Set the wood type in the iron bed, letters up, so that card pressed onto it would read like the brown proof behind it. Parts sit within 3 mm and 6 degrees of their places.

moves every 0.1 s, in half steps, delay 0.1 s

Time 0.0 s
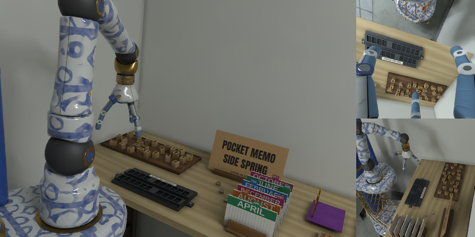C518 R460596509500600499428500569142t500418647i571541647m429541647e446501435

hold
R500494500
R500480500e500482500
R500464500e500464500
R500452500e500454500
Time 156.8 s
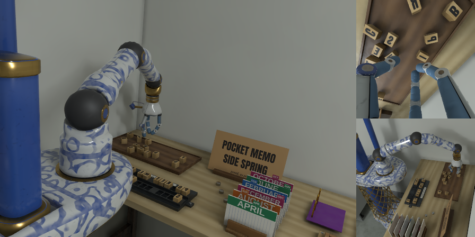C518 R478635608501600502554498584026t500457647i508505647m491504647e462542533

R502512523
hold
R501500502
hold
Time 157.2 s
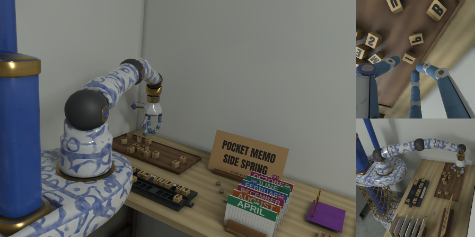C518 R478638614501600503554497584026t500457647i508505647m491504647e462554535

R500502500
R500512500501498502500
R500522500
R500528500502498499500
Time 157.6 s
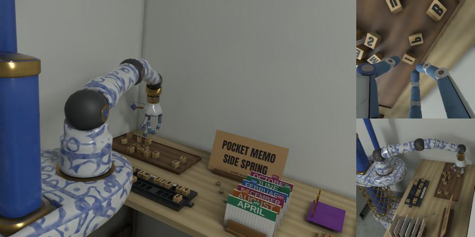C518 R478639614501600503554497584026t500457647i508505647m491504647e462554535

R500528500
R500526500
R501520502
R500514500
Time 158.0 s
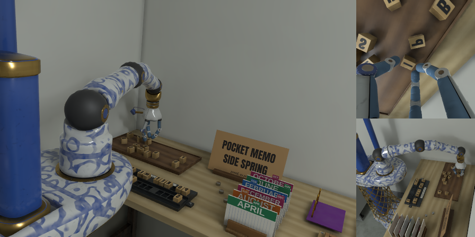C518 R478645614501600504553496585026t500457647i508505647m491504647e462557536

R500508500
hold
hold
hold
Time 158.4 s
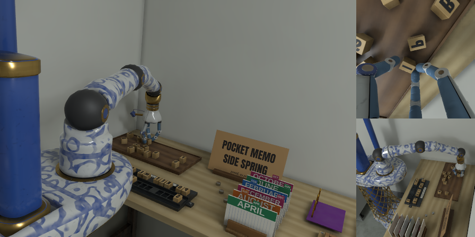C518 R478647614501600504553496585026t500457647i508505647m491504647e462559536

Rt500509500
hold
hold
Rt500505499
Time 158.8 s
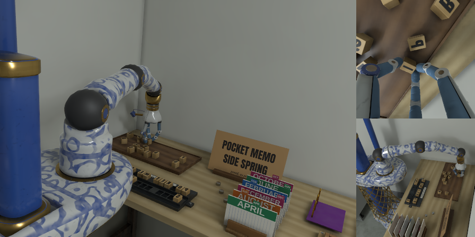C518 R478647614501600504553496585022t500463647i508505647m491505647e462559536

Rt500507499i500499500
Rt500509498i500498500m501499500
Rt500510498i500497500
Rt500510497i500496499m501497499
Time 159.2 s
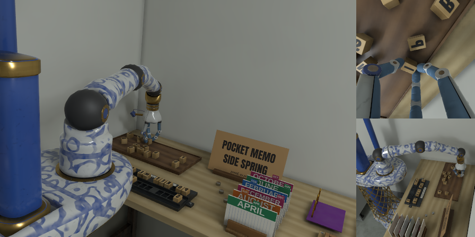C518 R478647614501600504553496585021t500466647i509507647m491507647e462559536

Ri500494498m501495498
hold
hold
hold
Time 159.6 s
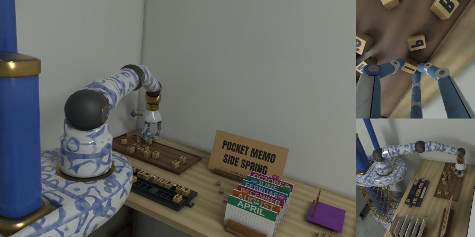C518 R478647614501600504553496585021t500467647i509507647m492507647e462559536

R500480500
R502460495
R508442471499500503500
R514440443
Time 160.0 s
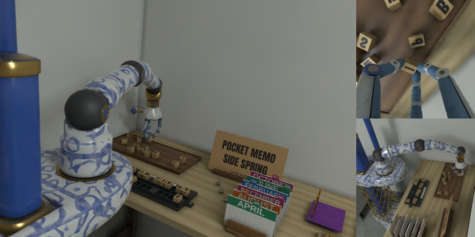C518 R479642614501600504553496585021t500467647i509506647m492507647e462555535

R523458414500500504500
R527482393500500506500
R532496383498500507500
R530500379498500505500
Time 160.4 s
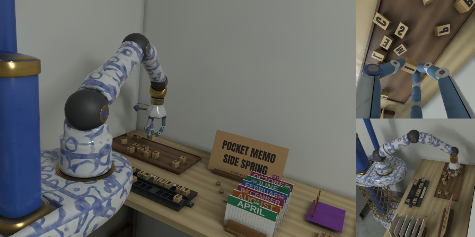C518 R484635595497600505553497585021t500467647i509506647m492507647e466531527

R529502380498500505500
R531502381498500505500
R531502381498500505500
R531500381498500507500
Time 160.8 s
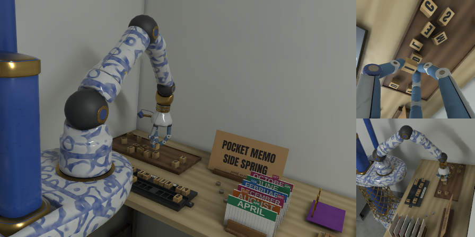C518 R490635570494600505553499585021t500467647i509506647m492507647e472516515

R532500383
R532502383498498505500
R529502382498498505500
R531502381498500507500
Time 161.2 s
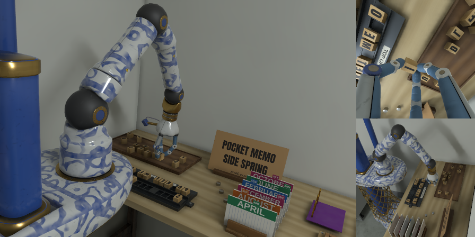C518 R496635545490599505552501585021t500467647i509506647m492507647e479507502

R532502383
R532502383498500505500
R529500382498500507500
R530502383
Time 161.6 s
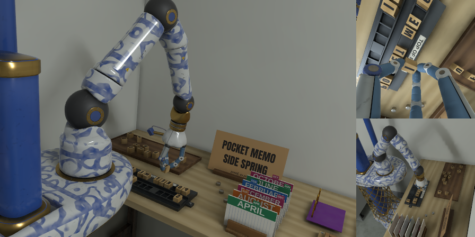C518 R502635521486599505552503585021t500467647i509506647m492507647e486502488

R531506385500500504500
R528510395498498505500
R519518422
R512522453499500503500
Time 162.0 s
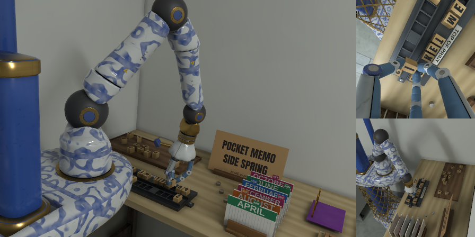C518 R508637498483598505552505585021t500467647i509506647m492507647e493501474

R505516481
hold
R500500500
hold
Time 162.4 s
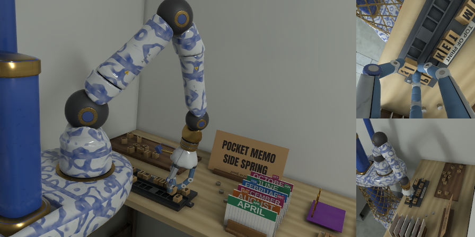C518 R509640494482598505552505585021t500467647i509506647m492507647e496502471

R500500500
R500508500
R497516499499502498500
R497518499
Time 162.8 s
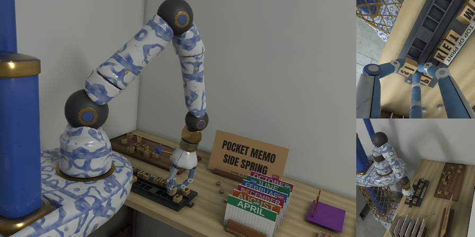C518 R509641494482598505552505585021t500467647i509506647m492507647e497503471

R500516500
R500510500
R502506499
R504504500
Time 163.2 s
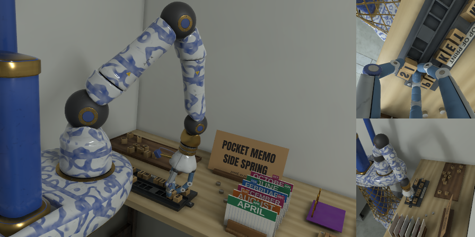C518 R509644494483598505553505585021t500467647i509506647m492507647e499505472

R507502502
R503502503500500494500
R498504501501500487500
R494504500502500482500
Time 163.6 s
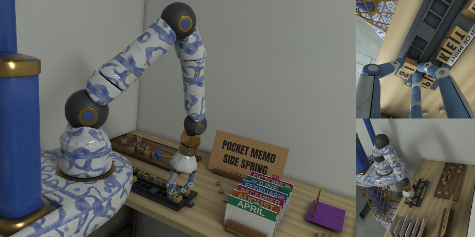C518 R510644494485599505553504585021t500466647i510506647m492506646e499505473

R494504500503500480500
R494506502503500480500
R495506504501500485500
R500504504501500491500
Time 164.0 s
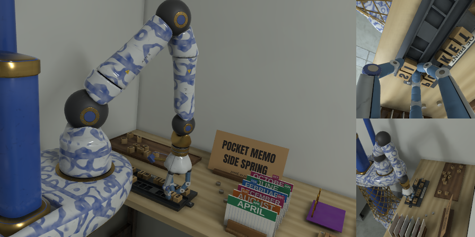C518 R509645494499600507553495585021t500466647i510506647m492506646e496503476

Rt500501500i499499500m499499500
Rt500501500i498499500m499498501
R501500502t500503500i497499500m498498501
Rt500493500i496499499m498497501
